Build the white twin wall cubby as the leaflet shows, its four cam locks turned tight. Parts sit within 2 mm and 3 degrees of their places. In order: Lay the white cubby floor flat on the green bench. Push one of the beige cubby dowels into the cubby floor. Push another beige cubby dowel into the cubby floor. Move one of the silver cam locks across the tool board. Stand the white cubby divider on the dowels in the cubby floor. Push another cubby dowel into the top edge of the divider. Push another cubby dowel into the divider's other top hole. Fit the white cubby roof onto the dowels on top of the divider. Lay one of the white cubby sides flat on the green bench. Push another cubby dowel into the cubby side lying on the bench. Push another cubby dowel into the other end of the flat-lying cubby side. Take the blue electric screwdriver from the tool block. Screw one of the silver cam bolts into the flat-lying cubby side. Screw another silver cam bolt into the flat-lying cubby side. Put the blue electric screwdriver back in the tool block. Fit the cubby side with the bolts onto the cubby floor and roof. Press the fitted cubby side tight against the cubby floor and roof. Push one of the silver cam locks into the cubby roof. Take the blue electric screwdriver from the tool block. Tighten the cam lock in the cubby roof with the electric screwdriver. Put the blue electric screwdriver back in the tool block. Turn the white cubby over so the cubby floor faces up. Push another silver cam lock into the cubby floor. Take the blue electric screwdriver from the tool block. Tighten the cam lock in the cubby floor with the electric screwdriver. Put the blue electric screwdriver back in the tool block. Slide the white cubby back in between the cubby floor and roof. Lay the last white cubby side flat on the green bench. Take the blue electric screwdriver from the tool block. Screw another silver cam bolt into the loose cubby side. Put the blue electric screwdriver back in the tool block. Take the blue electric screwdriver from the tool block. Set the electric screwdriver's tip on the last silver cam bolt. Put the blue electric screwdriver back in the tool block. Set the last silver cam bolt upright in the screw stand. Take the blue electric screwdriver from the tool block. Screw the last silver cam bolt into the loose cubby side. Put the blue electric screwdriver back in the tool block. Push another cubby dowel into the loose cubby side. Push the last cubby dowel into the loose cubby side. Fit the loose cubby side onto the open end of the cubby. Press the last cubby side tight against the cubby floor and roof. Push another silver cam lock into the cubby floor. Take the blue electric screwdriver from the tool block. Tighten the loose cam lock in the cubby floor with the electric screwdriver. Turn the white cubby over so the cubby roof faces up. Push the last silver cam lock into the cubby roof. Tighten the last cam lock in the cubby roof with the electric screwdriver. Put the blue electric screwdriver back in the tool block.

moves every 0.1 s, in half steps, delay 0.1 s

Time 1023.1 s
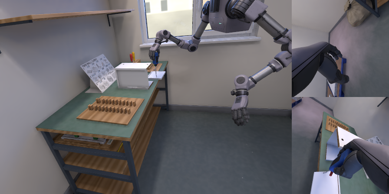C528 R512600627499600500424499435036t515521624i523572625m505572625r487571621l468567610e603585645 L621649434534583455585494552065t515494624i524413625m505413625r486414622l464413609e693562472

R497496497500536500500
R496498498500538500500
R496498498502538501500
R496498498502536501500
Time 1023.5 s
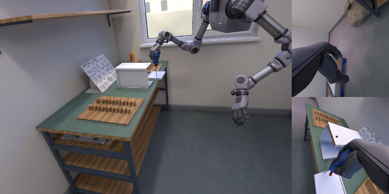C528 R511600627500600500409499459036t515521624i523572625m505572625r487571621l468567610e605588636 L621649434534583455585494552065t515494624i524413625m505413625r486414622l464413609e693562472

R496498498500536500500
R496498500500538500500
R496498500502538501500
R496498498503538499500
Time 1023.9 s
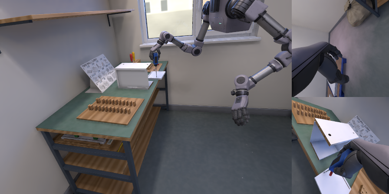C528 R511600627499600500401499486036t515521624i523572625m505572625r487571621l468567610e605591625 L621649434534583455585494552065t515494624i524413625m505413625r486414622l464413609e693562472

R496500498501536498500
R496500500500534500500
R500504500500522500500
hold
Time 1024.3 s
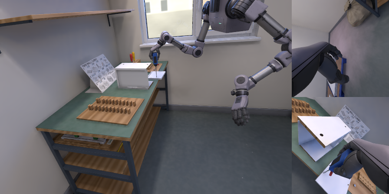C528 R510600627499600500401499512036t515521624i523572625m505572625r487571621l468567610e604591616 L621649434534583455585494552065t515494624i524413625m505413625r486414622l464413609e693562472

R502506501
R502508501r500494499
R504508500501500498500
R504510500
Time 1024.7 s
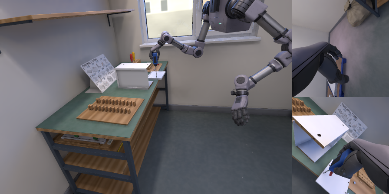C528 R510600627499600500401499513036t515521624i523572625m505572625r487571621l468567610e604591615 L621649434534583455585494552065t515494624i524413625m505413625r486414622l464413609e693562472

hold
hold
hold
hold
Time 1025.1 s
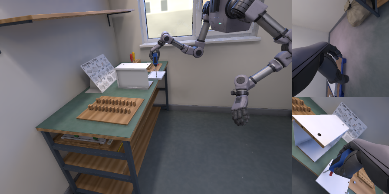C528 R510600627499600501401499513036t514521624i523572625m505572625r487572621l468567610e604591615 L621649434534583455585494552065t515494624i524413625m505413625r486414622l464413609e693562472

hold
hold
hold
hold
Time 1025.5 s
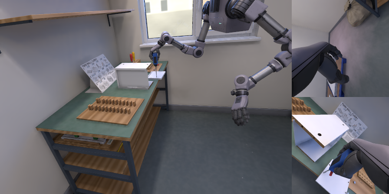C528 R510600627499600501401499513036t514521624i523572625m505572625r487572621l468567610e604591615 L621649434534583455585494552065t515494624i524413625m505413625r486414622l464413609e693562472

hold
hold
hold
Rt506540485i499480494r500493498
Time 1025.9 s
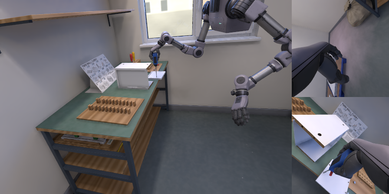C528 R510600627499600501401499513036t514521624i523572625m505572625r487572621l468567610e604591615 L621649434534583455585494552065t515494624i524413625m505413625r486414622l464413609e693562472

hold
hold
hold
Ri499480494r500494499
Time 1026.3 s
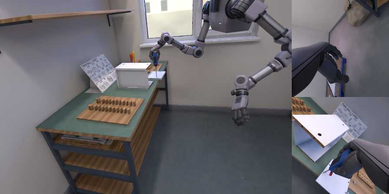C528 R510600627499600501401499513036t515521624i523572625m505572625r487571621l468567610e604591615 L621649434534583455585494552065t515494624i524413625m505413625r486414622l464413609e693562472

hold
hold
hold
hold
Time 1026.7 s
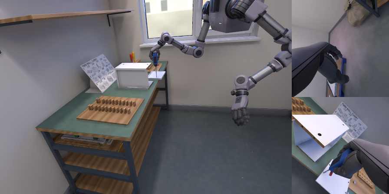C528 R510600627499600501401499513036t515521624i523572625m505572625r487572621l468567610e604591615 L621649434534583455585494552065t515494624i524413625m505413625r486414622l464413609e693562472

hold
hold
hold
hold
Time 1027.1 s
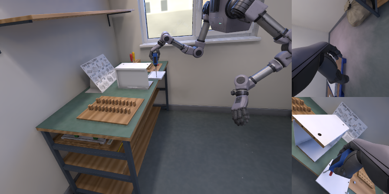C528 R510600627499600501401499513036t515521624i523572625m505572625r487572621l468567610e604591615 L621649434534583455585494552065t515494624i524413625m505413625r486414622l464413609e693562472

hold
hold
hold
R503510499
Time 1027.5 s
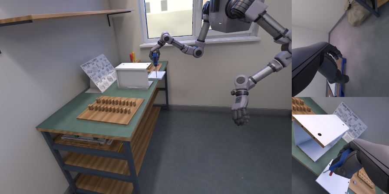C528 R510600627499600501401499513036t515521624i523572625m505572625r487572621l468567610e604591615 L621649434534583455585494552065t515494624i524413625m505413625r486414622l464413609e693562472

R504512500
R504516500
R504520500
hold
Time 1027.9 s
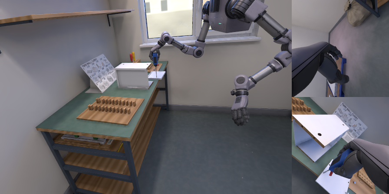C528 R510600627499600501401498513036t515521624i523571625m505572625r487572621l468567610e605591615 L621649434534583455585494552065t515494624i524413625m505413625r486414622l464413609e693562472

R507520499
Rt504540485i498479494r500495499
R506520500
hold
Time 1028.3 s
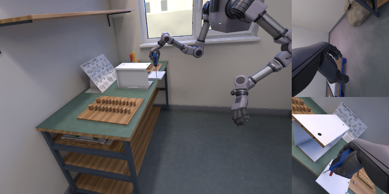C528 R510601627499600501401498513036t513521624i523571625m505572625r487573621l468567610e605591615 L621649434534583455585494552065t515494624i524413625m505413625r486414622l464413609e693562472

R507520499
R505520498t509539485
R505520498
hold
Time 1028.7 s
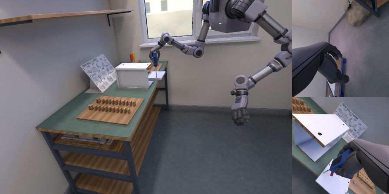C528 R510601627498600501401498513035t511521624i523571625m505573625r487574622l468567610e605591615 L621649434534583455585494552065t515494624i524413625m505413625r486414622l464413609e693562472

R507520499
Rt510540485r500493499
R506520500
R506522500
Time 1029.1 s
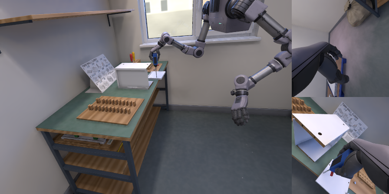C528 R510601627498600501401498513036t512521624i523571625m505573625r487574622l468567610e606591615 L621649434534583455585494552065t515494624i524413625m505413625r486414622l464413609e693562472

hold
Rt507540485r500494499
hold
hold
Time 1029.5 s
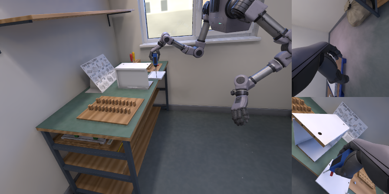C528 R510602627498600501401498512035t510521624i523571625m505573625r487574622l468567610e606591616 L621649434534583455585494552065t515494624i524413625m505413625r486414622l464413609e693562472

hold
hold
hold
hold
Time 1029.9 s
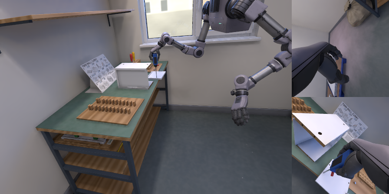C528 R510602627498600501401498512035t508522623i523570625m505573626r487576622l468567610e606591616 L621649434534583455585494552065t515494624i524413625m505413625r486414622l464413609e693562472

Rt512539485r500493499
hold
hold
hold
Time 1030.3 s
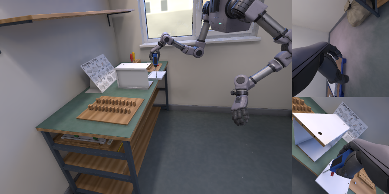C528 R510602627498600501401498512035t509521623i523570625m505573626r487575622l468567610e606591616 L621649434534583455585494552065t515494624i524413625m505413625r486414622l464413609e693562472

hold
Rt513540485
hold
hold
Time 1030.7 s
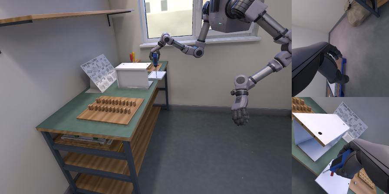C528 R510602627498600501401498512035t510521624i523571625m505573626r487575622l468567610e606591616 L621649434534583455585494552065t515494624i524413625m505413625r486414622l464413609e693562472

hold
hold
hold
hold
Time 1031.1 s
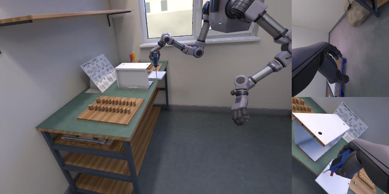C528 R510602627498600501401498512036t511521624i523571625m505573625r487575622l468567610e606591616 L621649434534583455585494552065t515494624i524413625m505413625r486414622l464413609e693562472

hold
hold
R505518498
R505520498
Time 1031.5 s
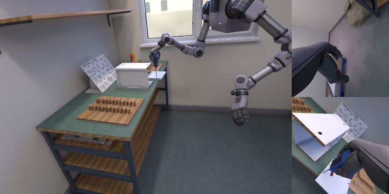C528 R510602627498600501401498512036t511521624i523571625m505573625r487575622l468567610e606591616 L621649434534583455585494552065t515494624i524413625m505413625r486414622l464413609e693562472

hold
hold
hold
hold
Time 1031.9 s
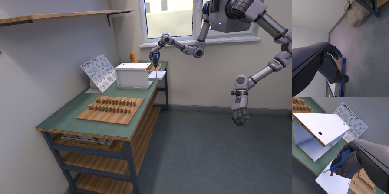C528 R510602627498600501401498512036t511521624i523571625m505573625r487575622l468567610e606591616 L621649434534583455585494552065t515494624i524413625m505413625r486414622l464413609e693562472

hold
hold
hold
hold
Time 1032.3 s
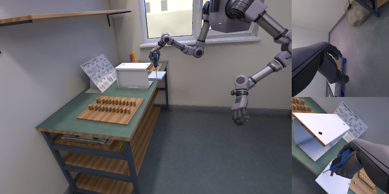C528 R510602627498600501401498512036t511521624i523571625m505573625r487575622l468567610e606591616 L621649434534583455585494552065t515494624i524413625m505413625r486414622l464413609e693562472

hold
R507520499
hold
Rt508540485
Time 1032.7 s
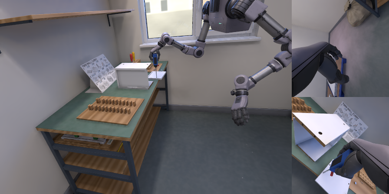C528 R510602627498600501401498512036t510521624i523571625m505573625r487575622l468567610e606591615 L621649434534583455585494552065t515494624i524413625m505413625r486414622l464413609e693562472

hold
hold
R506520500
hold
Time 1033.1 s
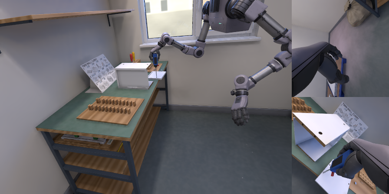C528 R510602627498600501401498512035t506522623i523570625m505574626r487576622l468567610e606591616 L621649434534583455585494552065t515494624i524413625m505413625r486414622l464413609e693562472

Rt515539486i499482495
hold
hold
Rt512539485i498481494r500494499
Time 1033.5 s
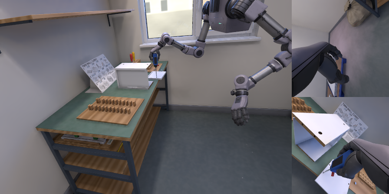C528 R510602627498600501401498512035t507522623i523570625m505574626r487576622l468567610e606591616 L621649434534583455585494552065t515494624i524413625m505413625r486414622l464413609e693562472

R507520499
R507522499
hold
hold
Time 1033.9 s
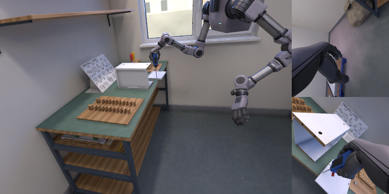C528 R510602627498600501401498512035t504521623i522569624m505574626r487577622l468567610e606591616 L621649434534583455585494552065t515494624i524413625m505413625r486414622l464413609e693562472

hold
R508522497
hold
hold
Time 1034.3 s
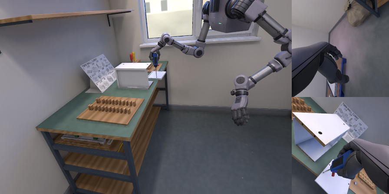C528 R510603627498600501401498512035t503521623i522568624m505574625r487577622l468567610e606591616 L621649434534583455585494552065t515494624i524413625m505413625r486414622l464413609e693562472

hold
hold
R504514500
R503504499
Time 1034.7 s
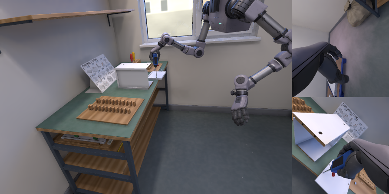C528 R510602627498600501401498512035t503521623i522568624m505574625r487577622l468567610e606591616 L621649434534583455585494552065t515494624i524413625m505413625r486414622l464413609e693562472

R501494498
R498484499t511540486
R497476501
R499470502t506540485i498479494
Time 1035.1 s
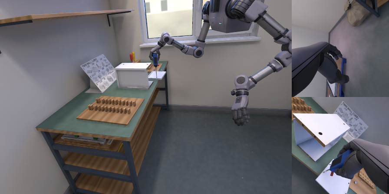C528 R510601627500600500401499513036t510521624i523570625m505573626r487575622l468567610e604591615 L621649434534583455585494552065t515494624i524413625m505413625r486414622l464413609e693562472

R500476500
R498486499t505539485m500487496
hold
hold
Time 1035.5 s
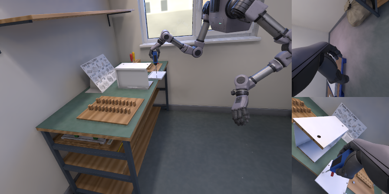C528 R510597627500600500401500513035t507521623i523570625m505573626r487576622l468567610e602590615 L621649434534583455585494552065t515494624i524413625m505413625r486414622l464413609e693562472

hold
hold
Rt507538486
hold
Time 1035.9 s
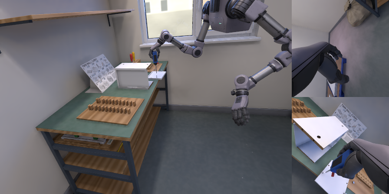C528 R510597627500600500401500513035t506522623i523570625m505574626r487576622l468567610e602590615 L621649434534583455585494552065t515494624i524413625m505413625r486414622l464413609e693562472

hold
B504499500
B513496500
B526491500
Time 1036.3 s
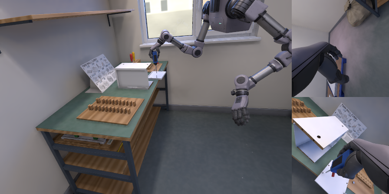C528 R509597627500600500401500513035t505522623i523570625m505574626r487577622l468567610e600590616 L621649434534583455585493552065t515494624i524413625m505413625r486414622l464413609e691562472

Rt507538486 B538487500
B548484500
B555482500
B559480500
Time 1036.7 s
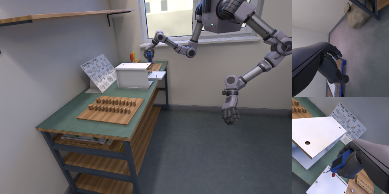C528 R491597632500600500401500513034t503522623i522569625m505574626r487577622l468567610e580590621 L603649439534583455585494552065t515494624i524413625m505413625r486414622l464413609e671562478

B557480500
B553482500
B544485500
B535488500
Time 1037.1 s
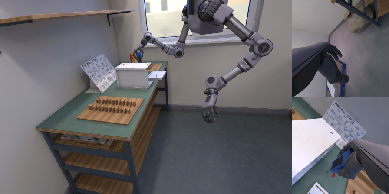C528 R466596639500600500401500513034t503522622i522569625m505574626r486578622l468567610e557590628 L578649446534583455585494552065t515494624i524413625m505413625r486414622l464413609e648562484

B522493500
B509497500
hold
R504500500
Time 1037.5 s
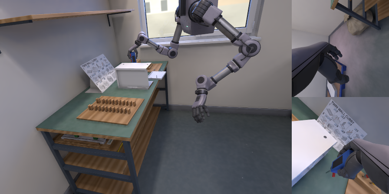C528 R458597641500600500401500513034t503522622i522569625m505574626r486578622l468567610e551590630 L569649448534583455585494553065t515494624i524413625m505413625r486414622l464413609e642562486

hold
hold
hold
hold
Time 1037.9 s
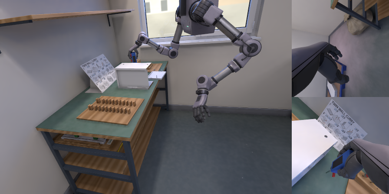C528 R459597641500600500401500513034t503522622i522569625m505574626r486578622l468567610e551590630 L570649448534583455585494552065t515494624i524413625m505413625r486414622l464413609e642562486

R498478540500504500500
R496456583500506500500
R495444606502508501500
R497444602502508501500
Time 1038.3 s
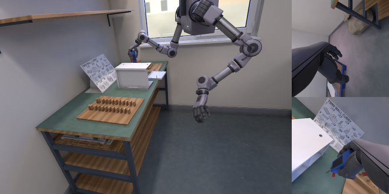C528 R458591652500600500401500516034t503522622i522569625m505574626r486578622l468567610e549587649 L570649448534583455585493552065t515494624i524413625m505413625r486414622l464413609e642562486

R497448596499508502500t510537487m500485495
R496448598499508502500
R497446602500508500500
R497446602500508500500
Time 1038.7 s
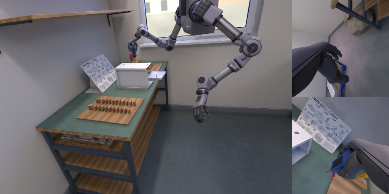C528 R457580673499600500402499522034t503522623i522569625m505574626r486578622l468567610e550574679 L570649448534583456585493552065t515494624i524413625m505413625r486414622l464413609e642562486

R496448600501508503500
R496448600501510503500
R497446601502510501500
R496448598502508501500
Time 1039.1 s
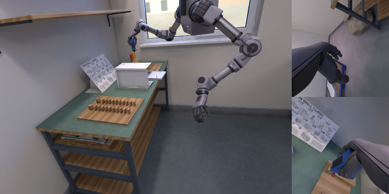C528 R456570694499600500404499528034t503522623i522569625m505574626r486578622l468567610e555553700 L570649448534583456585493552065t515494624i524413625m505413625r486414622l464413609e642562486

R496448600501508503500
R496448598499508502500
R498446599500508500500
R496446600502508501500
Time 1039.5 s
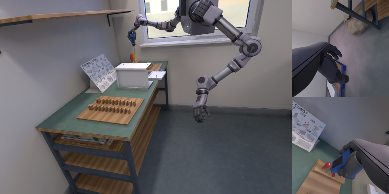C528 R455559716498600500406498533034t503522623i522569625m505574626r486578622l468567610e557536709 L570649448534583455585493552065t515494624i524413625m505413625r486414622l464413609e642562486

R496448598502508501500
R496448600502508501500
R495454595502508501500
R496464587502508501500
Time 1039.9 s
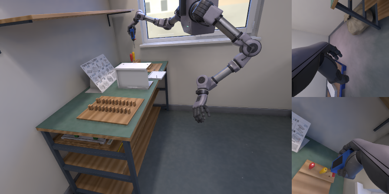C528 R454548737497600500408498539034t503522623i522569625m505574626r486578622l468567610e547535706 L570649448534583455585494552065t515494624i524413625m505413625r486414622l464413609e642562486

R496488572502506501500
R496514557502506501500
R498548536
R500574522
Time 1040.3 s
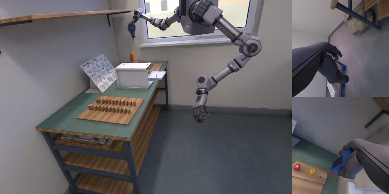C528 R454547752497600500410497543034t503522623i522569625m505574626r486578622l468567610e541535703 L570649448534583455585494552065t515494624i524413625m505413625r486414622l464413609e642562486

R498596510
R497604501
R498606499
R500602500
